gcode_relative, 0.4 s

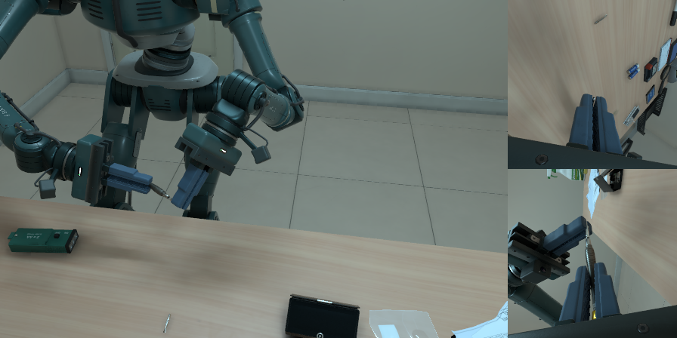R 524 171 127, 5 98 -19, 28 -19 -94, 7. L 561 252 131, 57 -41 -71, 59 -39 70, 3. Camera 1139 472 631, -80 -14 -58, -17 99 0

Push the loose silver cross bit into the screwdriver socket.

T1 G91 G1 X0.0 Y0.0 Z0.0 A0.0 B0.0 C0.0 S0.5
T2 G91 G1 X-2.8 Y-4.4 Z0.4 A0.0 B0.0 C0.0 S0.0
